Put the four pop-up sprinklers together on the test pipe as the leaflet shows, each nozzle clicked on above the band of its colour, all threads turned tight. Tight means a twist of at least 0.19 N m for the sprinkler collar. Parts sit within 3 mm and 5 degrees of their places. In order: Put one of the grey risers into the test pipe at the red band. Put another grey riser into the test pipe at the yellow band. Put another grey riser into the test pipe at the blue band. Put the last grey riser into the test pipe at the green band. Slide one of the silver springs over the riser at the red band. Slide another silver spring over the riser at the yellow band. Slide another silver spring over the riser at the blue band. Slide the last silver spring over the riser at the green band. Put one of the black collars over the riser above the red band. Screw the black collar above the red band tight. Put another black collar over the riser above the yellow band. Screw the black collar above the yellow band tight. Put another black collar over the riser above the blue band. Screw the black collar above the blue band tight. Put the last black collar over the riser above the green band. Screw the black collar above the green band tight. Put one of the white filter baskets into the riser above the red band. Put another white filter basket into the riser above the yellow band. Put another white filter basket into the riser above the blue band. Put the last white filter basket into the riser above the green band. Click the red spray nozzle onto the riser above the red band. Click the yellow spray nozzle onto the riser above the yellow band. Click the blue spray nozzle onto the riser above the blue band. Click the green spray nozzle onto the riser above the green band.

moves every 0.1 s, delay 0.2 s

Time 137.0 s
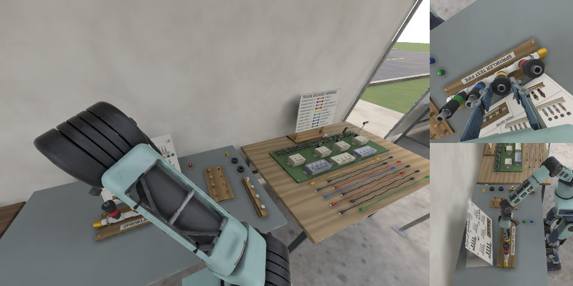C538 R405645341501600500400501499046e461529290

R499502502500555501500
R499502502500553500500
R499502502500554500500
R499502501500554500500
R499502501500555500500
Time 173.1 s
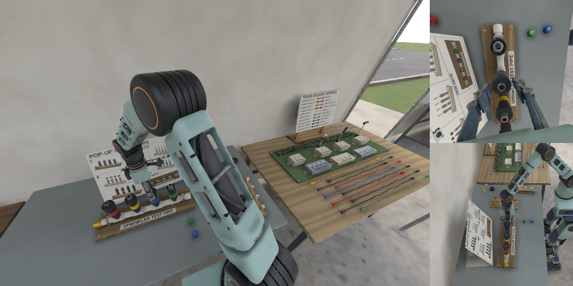C538 R426645348500600500566500425059e484521310

R500500500500447500500
R500500500500447500500
R500501500500446500500
R500500500500447500500
R500500500500447500500
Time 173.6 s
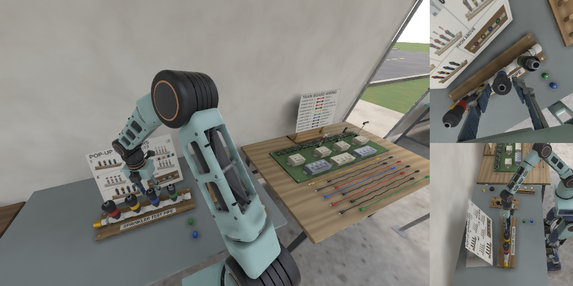C538 R426646348500600500598500518059e489523317

R501500500500450500500
R500500500500469500500e505502505
R500500500500491500500
hold
hold
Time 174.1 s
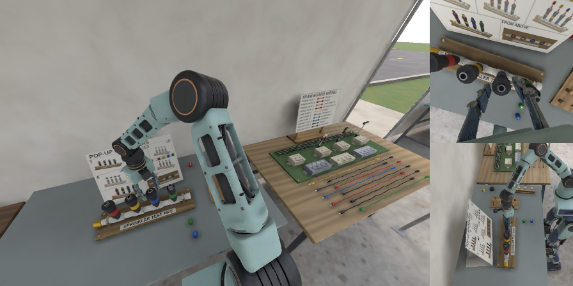C538 R426646348500600500557500582059e493525321

R500500500500500500477
hold
hold
hold
hold
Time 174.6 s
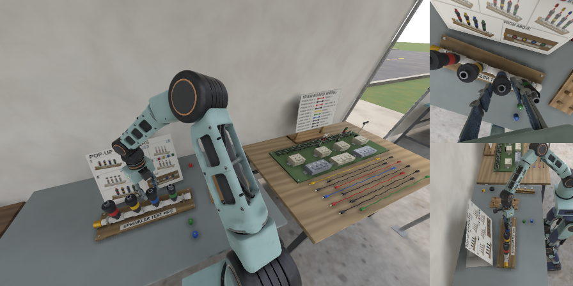C538 R426645348500600500556500583047e493525321

hold
R500501500500504500500
R500501500500523500500
R500501500500543500500
R500501499500552500500
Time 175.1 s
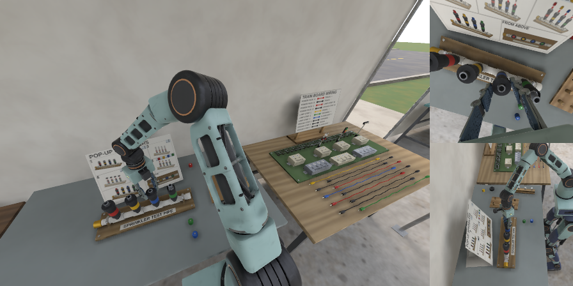C538 R426645348500600500568500573047e492524320

R500501499499554501500
R499501499499554501500
R499501499500553500500
R499501499500554500500
R498501499499554501500
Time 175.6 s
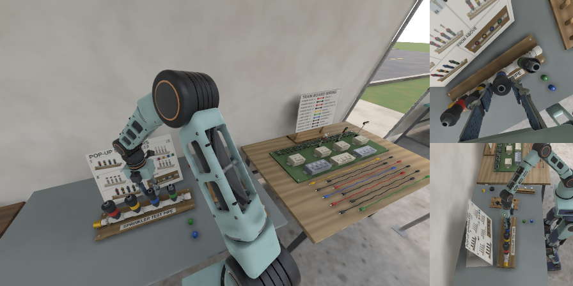C538 R426646348501600500598499481047e487522313

R498501499499553501500
R498501499500553500500e488498485
R497501500500554500500
R497501500500554500500
R497501500500553501500
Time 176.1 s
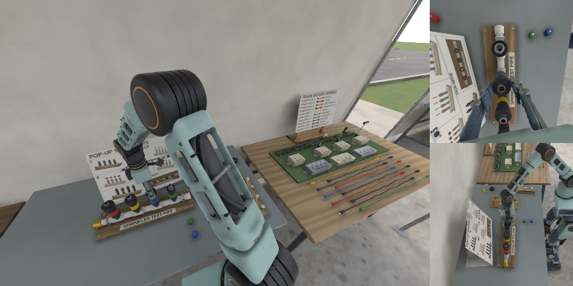C538 R426646348501600500543500410047e482521308

R497501500499554501500
R497501501499554501500
R497501501499553501500
R497501501499553501500
R497501502499554501500e487503487
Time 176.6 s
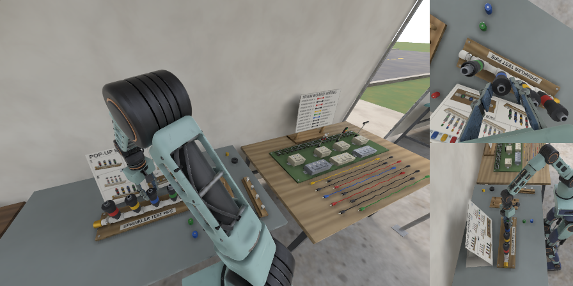C538 R426646348501600500437501422047e476521300

R497501502499553501500
R497501502500553501500
R498501502500554501500
R498501502500554501500
R498501502500553501500
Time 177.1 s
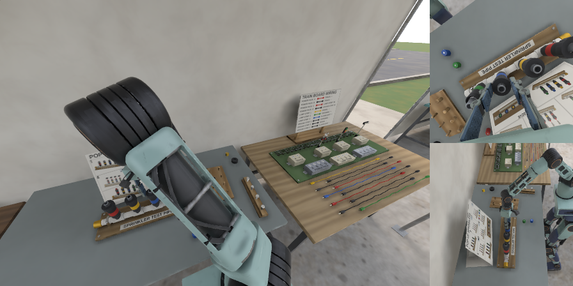C538 R426646348501600499401501513047e470522293

R499501502500554500500
R499501502500554500500
R499501502500553500500
R499502502500554500500
R499502502500554499500e485510485
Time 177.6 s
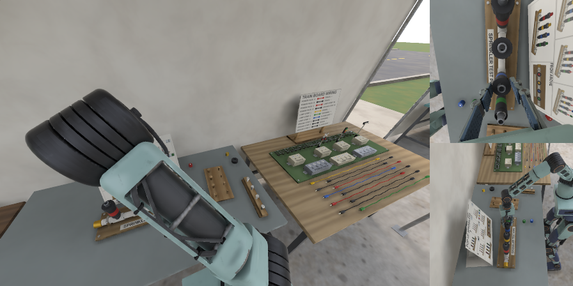C538 R426646348500600500460500591047e464525287

R500502501499554499500
R500502501499553500500
R500502501499554500500
R499502501499550500500e486513488
R499502500499530500500
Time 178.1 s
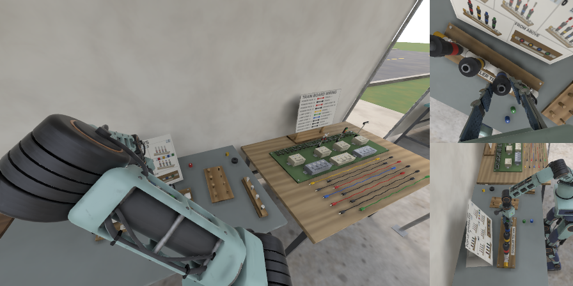C538 R426646348500600501558499581047e457530279

hold
hold
hold
R499501500499500501512
hold
hold
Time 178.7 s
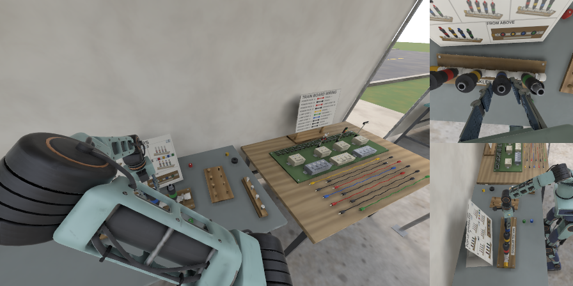C538 R426646348500600501578499563047e455532277

hold
hold
hold
R500501500500488500500
R500501500501466500500
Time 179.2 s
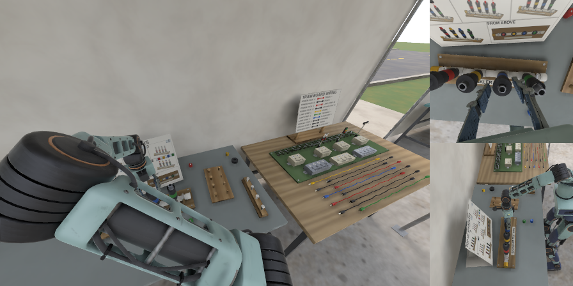C538 R426646348500600500578500563059e455532278

R501500500501451500500
R500499500501447500500
R500499500501446500500
R500499500501446500500
R500500500500446500500
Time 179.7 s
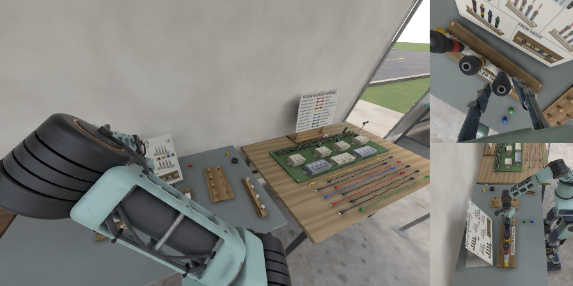C538 R426646348500600500514500599059e461527283

R500500500500446500500
R500500500501447500500e510495510
R500500500501447500500
R500499500500448500500
R500499501500446500500
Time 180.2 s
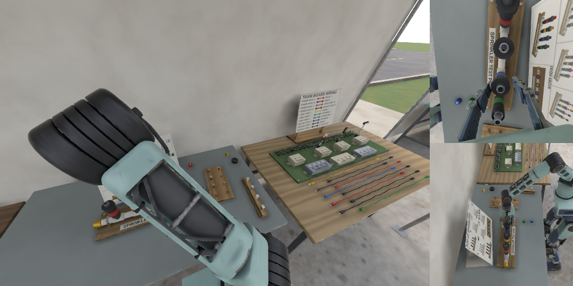C538 R426646348500600500422500563059e467524290

R500500500500446500500
R500500500500447500500
R500500500501446500500
R500500500501447501500
R500500499500447500500
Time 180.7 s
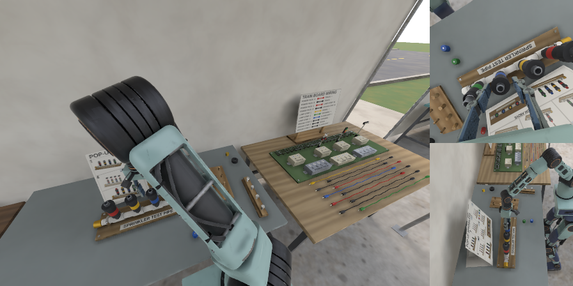C538 R426646349500600500406500466059e473521297

R500500500500447500500
R500500500500448500500e508499510
R501499500501447500500
R500500500501447500500
R500500500500447500500
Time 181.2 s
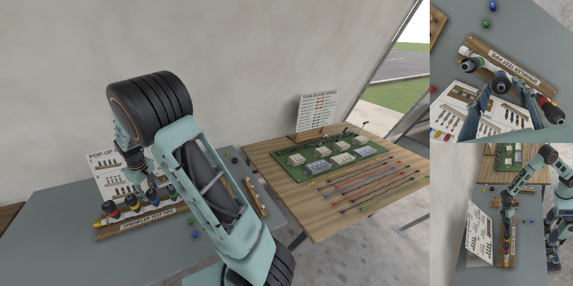C538 R426646348500600500481500402059e479521304

R500500500500446500500
R500500500500446500500
R500500500500447500500
R500500500501447500500
R500500500501447500500
